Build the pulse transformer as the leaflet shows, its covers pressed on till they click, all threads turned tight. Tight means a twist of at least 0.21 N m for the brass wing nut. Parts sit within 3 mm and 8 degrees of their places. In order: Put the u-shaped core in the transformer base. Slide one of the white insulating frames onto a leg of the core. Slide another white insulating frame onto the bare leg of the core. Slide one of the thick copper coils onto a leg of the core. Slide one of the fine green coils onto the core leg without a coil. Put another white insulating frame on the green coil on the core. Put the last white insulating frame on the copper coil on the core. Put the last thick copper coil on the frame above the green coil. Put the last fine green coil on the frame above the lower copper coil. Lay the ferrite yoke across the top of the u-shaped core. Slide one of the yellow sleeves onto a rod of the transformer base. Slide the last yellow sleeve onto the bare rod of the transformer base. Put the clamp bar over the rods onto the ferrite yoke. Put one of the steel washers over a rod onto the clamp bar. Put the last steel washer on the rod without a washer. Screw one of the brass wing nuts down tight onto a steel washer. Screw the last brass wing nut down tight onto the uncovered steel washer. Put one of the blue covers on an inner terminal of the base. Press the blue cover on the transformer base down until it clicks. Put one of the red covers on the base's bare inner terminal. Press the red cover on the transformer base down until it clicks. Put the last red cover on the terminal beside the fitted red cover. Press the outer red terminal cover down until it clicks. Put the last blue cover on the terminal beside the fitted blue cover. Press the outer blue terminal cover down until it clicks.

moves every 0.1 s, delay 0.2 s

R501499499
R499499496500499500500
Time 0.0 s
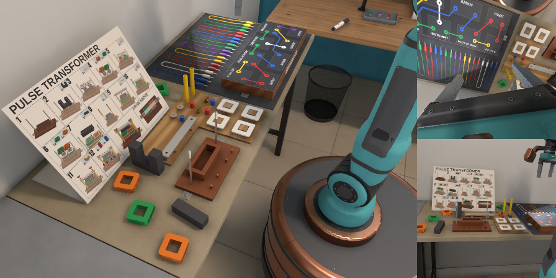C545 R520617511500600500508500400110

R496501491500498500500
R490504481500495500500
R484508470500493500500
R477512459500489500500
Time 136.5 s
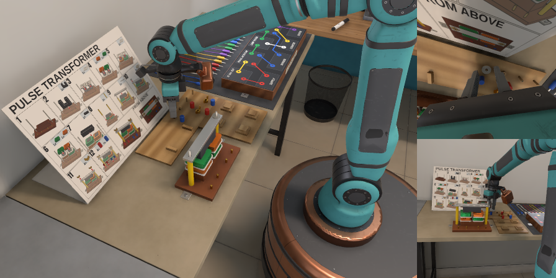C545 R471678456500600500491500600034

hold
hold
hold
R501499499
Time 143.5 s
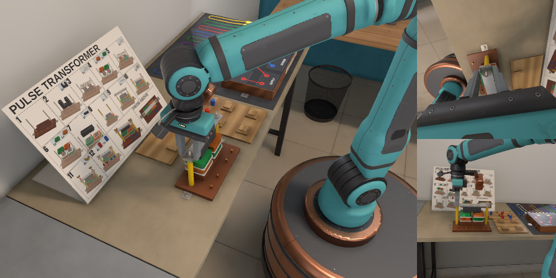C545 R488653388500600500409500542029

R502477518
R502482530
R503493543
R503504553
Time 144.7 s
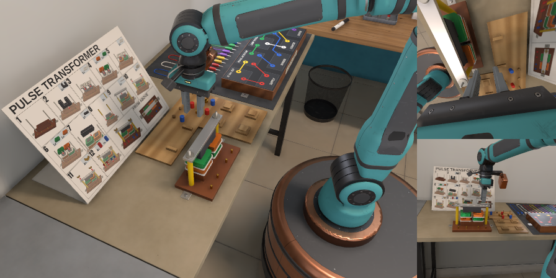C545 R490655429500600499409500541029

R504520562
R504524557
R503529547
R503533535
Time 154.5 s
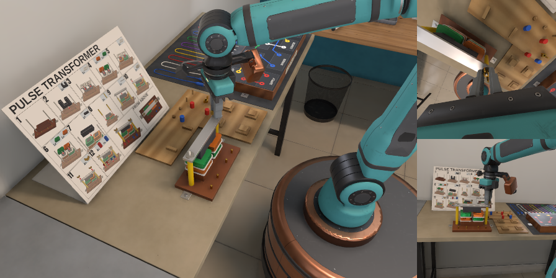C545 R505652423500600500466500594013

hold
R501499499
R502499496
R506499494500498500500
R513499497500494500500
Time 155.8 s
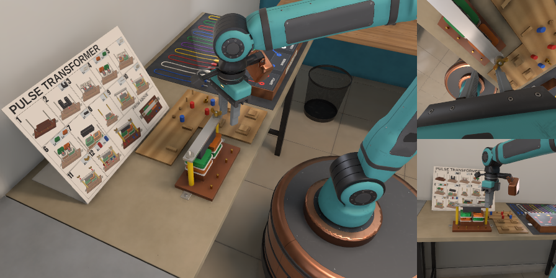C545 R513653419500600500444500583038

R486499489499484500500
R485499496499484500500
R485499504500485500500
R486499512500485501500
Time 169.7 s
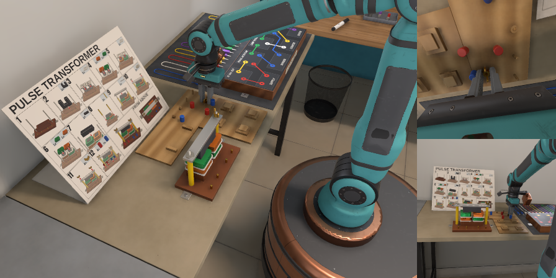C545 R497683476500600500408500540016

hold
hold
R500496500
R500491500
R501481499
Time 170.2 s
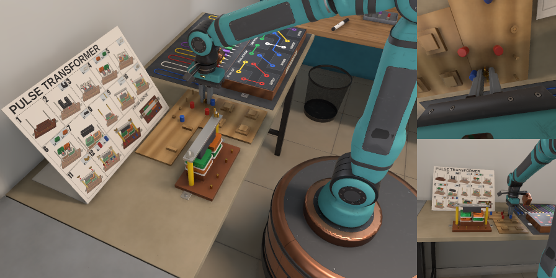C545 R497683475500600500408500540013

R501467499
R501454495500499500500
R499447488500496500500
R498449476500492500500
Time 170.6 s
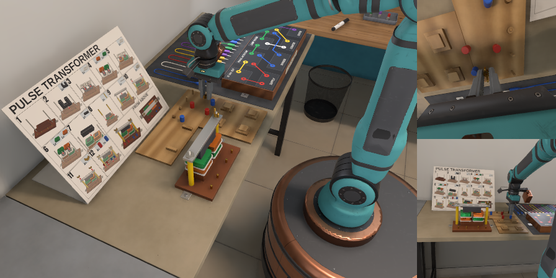C545 R497676475500600500408500540013

R497456462500487500500
R495465449500483500500
R494473438500480500500
R493478432500478500500
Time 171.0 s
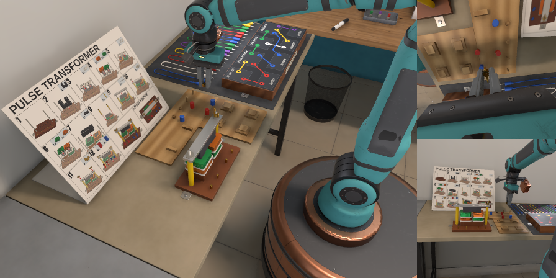C545 R496661467500600500405500531013

R493481429499476500500
R493481428499476500500
R493481428499476500500
R493481428499476500500
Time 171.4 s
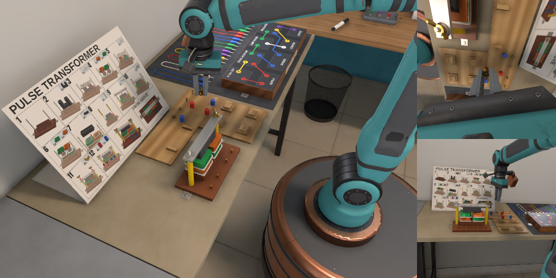C545 R494653445500600501400500506013

R493482428499475501500
R493482427499475501500
R493481427499476500500
R493483429499476500500
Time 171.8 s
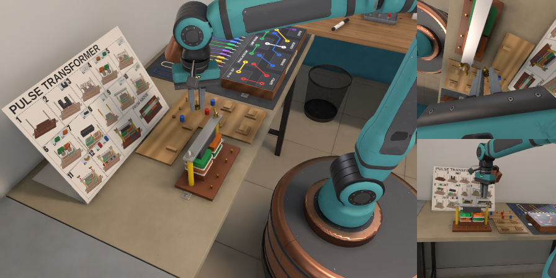C545 R492648422500600501402500478013

R493488433499478500500
R494495440499480500500
R495505452499484500500
R496512466499488500500
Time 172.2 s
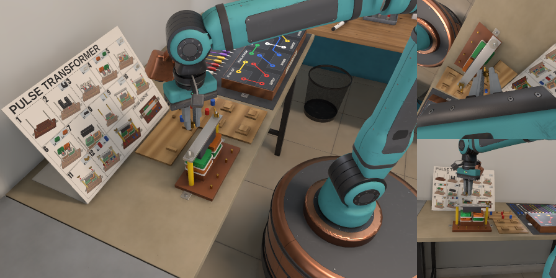C545 R489642399500600501412500453013

R498516480
R500515491
R501510497
hold
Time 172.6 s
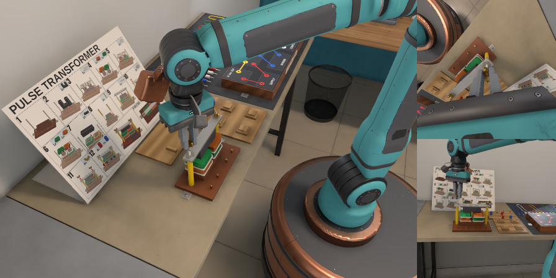C545 R488646388500600500418500442013

hold
hold
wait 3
R501499501
hold
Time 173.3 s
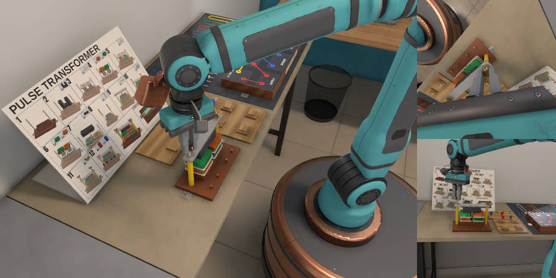C545 R488648387500600500418500442013

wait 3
R501500501
R500501501
R500503501
R501504500
R501505500
R501505500
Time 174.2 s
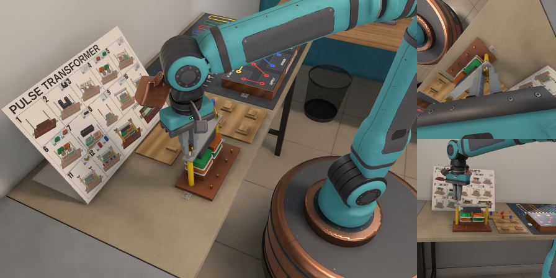C545 R488649388500600500418500442013

R501505500
R501505500
R501505500
R501504500
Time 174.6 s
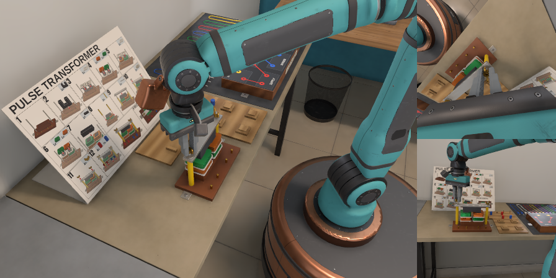C545 R488651388500600500418500442013

hold
hold
R501500501500519500500
R501499500500539500500
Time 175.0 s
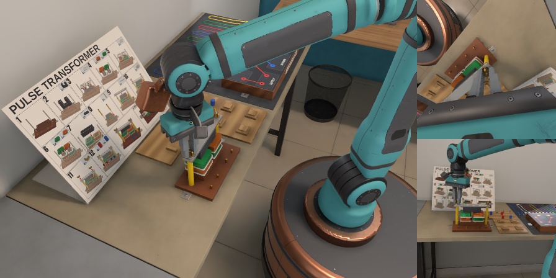C545 R488652388500600500418500442013

R501500500500557500500
R501500500500564500500
R501500500500568500500
R501500500500569500500
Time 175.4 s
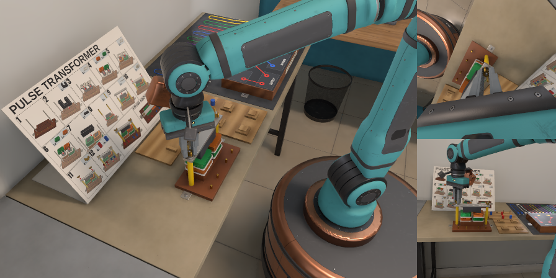C545 R488652388500600500404500473013

R501500500500568500500
R501500500500565500500
R501500500500550500500
R501500500500530500500
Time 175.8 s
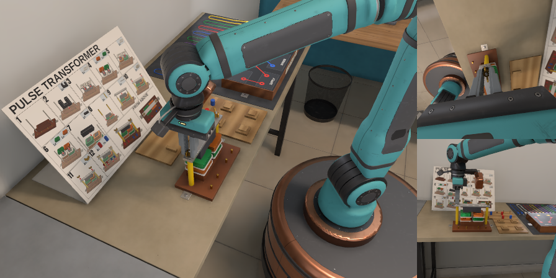C545 R488652388500600500413500548013

hold
hold
hold
hold
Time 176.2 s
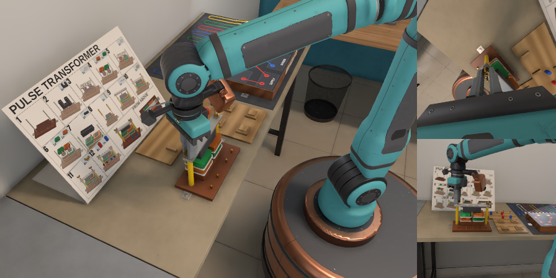C545 R488652388500600500442500581013

R501500501500500500525
hold
hold
hold
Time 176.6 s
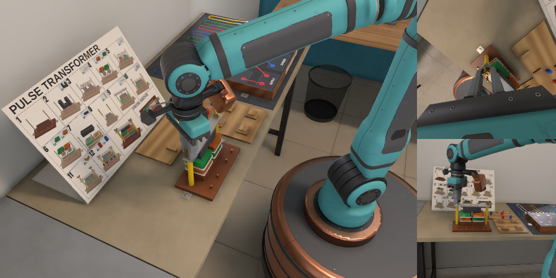C545 R488653388500600500443500582029

R502498499
R503498496
R506499495500498500500
R512499500500494500500
R517499505500489500500
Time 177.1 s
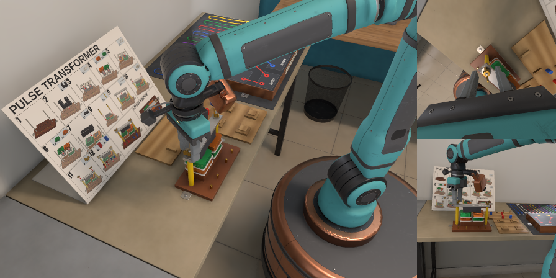C545 R489653387500600500443500582038

R520499504500486500500
R520499499500485500500
R518499492500485500500
R514499488500485500500
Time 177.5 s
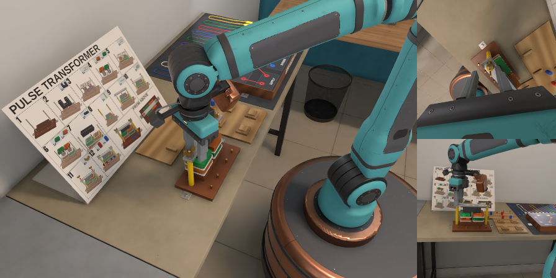C545 R494653388500600500433500574038

R507499485500485500500
R499499484500484500500
R493499484500484500500
R489499486500484500500
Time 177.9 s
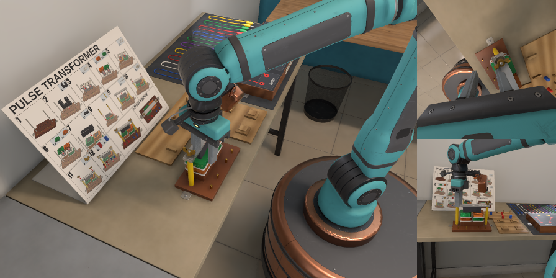C545 R498653385500600500423500563038

R486499491499484500500
R484499499499484500500
R484499508499485500500
R487499513500485501500
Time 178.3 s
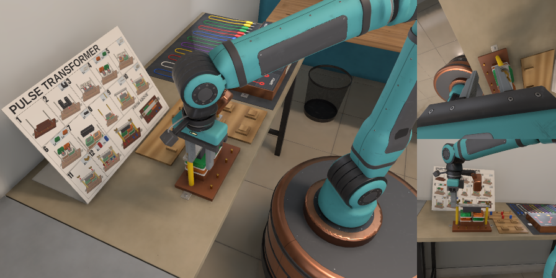C545 R495653380500600501412500548038

R492499519500485501500
R499499523500484501500
R505498525500484500500
R508498524500484500500
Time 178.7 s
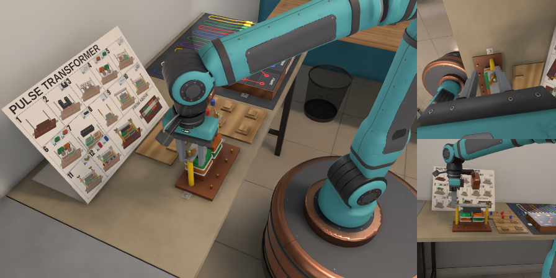C545 R490653383500600500405500532038

R513499520500485500500
R517499513500485500500
R520499506501485500500
R520499500501485500500
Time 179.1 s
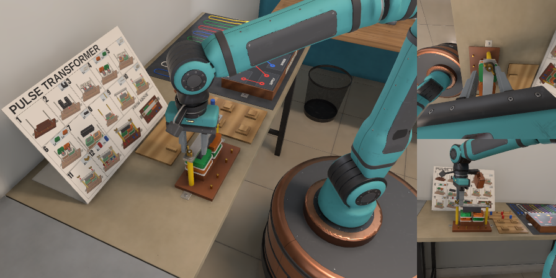C545 R492653391500600500401500514038

R515499493500484500500
R510499487500484500500
R505499483500484500500
R502499481500485500500
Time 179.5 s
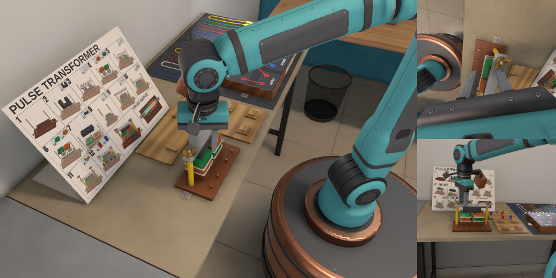C545 R497653392500600500400500497038

R496499483500485500500
R489499488500485500500
R483500494500484500500
R481499500499484500500
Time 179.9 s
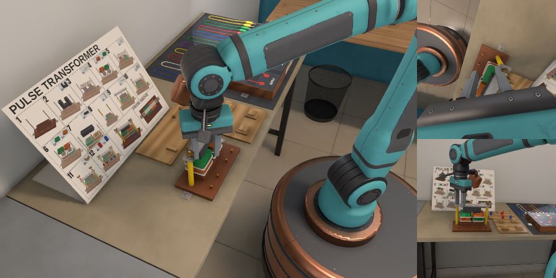C545 R498653386500600500402500479038

R482499508499484500500
R485499516499484501500
R488499521500485501500
R490499524500485501500
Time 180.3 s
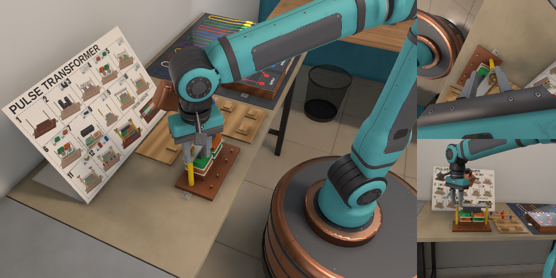C545 R492653385501600500408501461037

R497499523500485500500
R504499521500485500500
R512499517500484500500
R516499512500484501500
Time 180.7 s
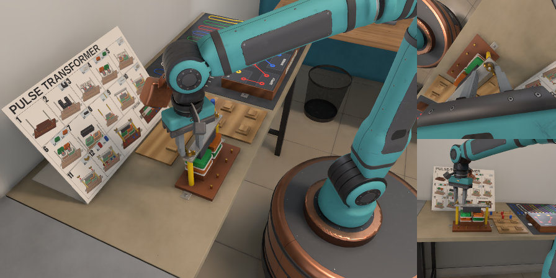C545 R489653392500600500416500446038

R517499504501484500500
R517498496501485500500
R516499490500485500500
R514499487500485500500
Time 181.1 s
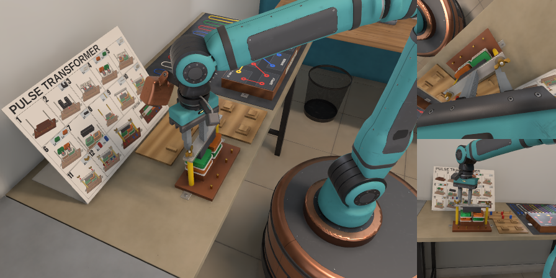C545 R493653397500600499427499431038

R508499485500484500500
R499499484500484500500
R491499484500484500500
R486499487500485500500
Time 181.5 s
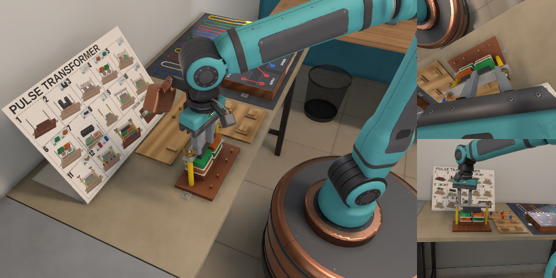C545 R497653393500600500440500420038

R482499494500485500500
R479499501499484500500
R477499507499484500500
R478499510499484500500
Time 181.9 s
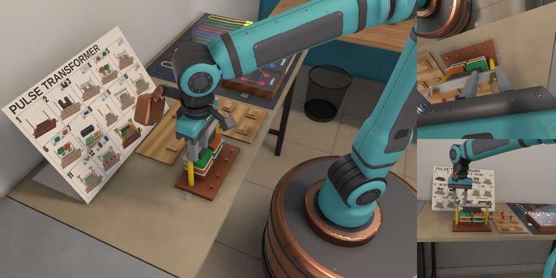C545 R493653389500600500456500410038

R483499515500485500500
R490499518500485500500
R498499520500485501500
R504499519500485501500
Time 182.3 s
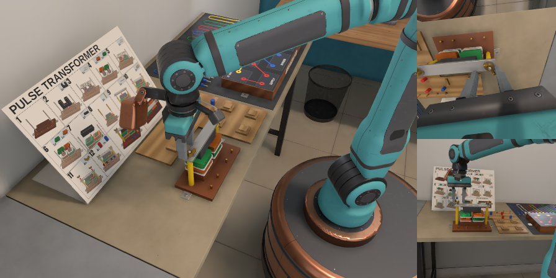C545 R486653391501600500473500404038

R511499514500485501500
R516499508500484500500
R519499503500484500500
R519499499500484500500
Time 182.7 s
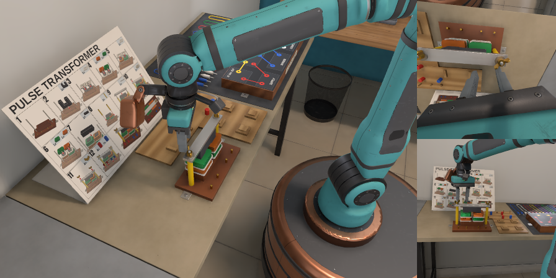C545 R486653397500600499490499400038

R516499493500484500500
R511499487500485500500
R504499482500485500500
R498499480500485500500
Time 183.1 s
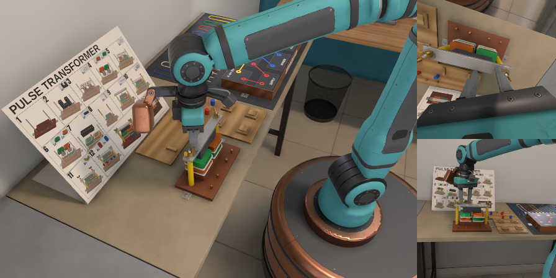C545 R491653397500600499509499400038

R490499482500484500500
R485499486500485500500
R488499488
R495499490500495500500
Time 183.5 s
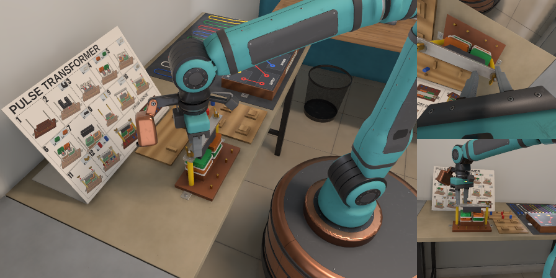C545 R491653392500600500526500403038

R500499493
hold
hold
hold
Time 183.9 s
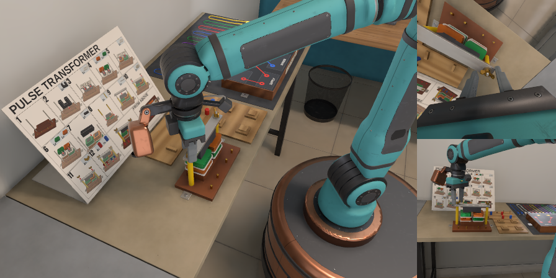C545 R488653388500600500535500406038

R501499500499500500462
hold
hold
hold
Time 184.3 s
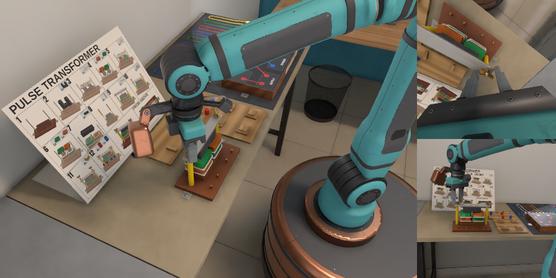C545 R488653388500600500535500406015

R501499500500504500500
R501499500500519500500
R501499500500536500500
R501499500500550500500
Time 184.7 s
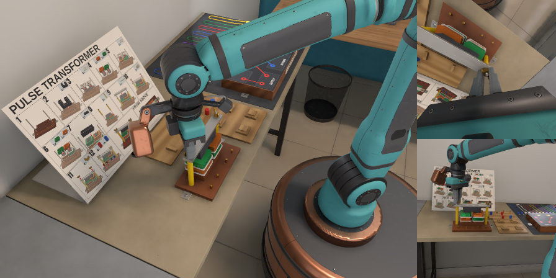C545 R488653388500600500532500405012

R501499500500556500500
R501499500500557500500
R501499500500556500500
R501499500500551500500
